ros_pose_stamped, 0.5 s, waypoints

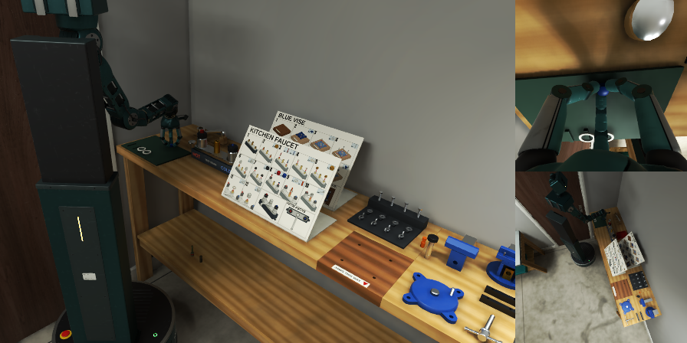R 504 -203 22, 1 0 -100, -98 -19 -1, 13, tips 0 -12 151, 14 8 152, -14 8 151. Base. Camera -1285 -526 791, 89 -6 -45, -4 -100 5
pose: {position: {x: 0.5036, y: -0.2031, z: 0.0224}, orientation: {x: -0.770, y: 0.638, z: -0.003, w: 0.001}}
gripper: {position: 0.0125}
thumb: {thumb_x: 0.0000, thumb_y: -0.0117, thumb_z: 0.1510}
index: {index_x: 0.0141, index_y: 0.0082, index_z: 0.1516}
middle: {middle_x: -0.0135, middle_y: 0.0078, middle_z: 0.1515}
base: {forward: 0.0000, left: 0.0000, turn_left: 0.000}

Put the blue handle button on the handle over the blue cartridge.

pose: {position: {x: 0.5017, y: -0.2047, z: 0.0358}, orientation: {x: -0.770, y: 0.638, z: -0.003, w: 0.000}}
gripper: {position: 0.0000}
thumb: {thumb_x: 0.0000, thumb_y: 0.0044, thumb_z: 0.1417}
index: {index_x: -0.0089, index_y: -0.0049, index_z: 0.1366}
middle: {middle_x: 0.0092, middle_y: -0.0055, middle_z: 0.1364}
base: {forward: -0.0002, left: 0.0000, turn_left: 0.000}
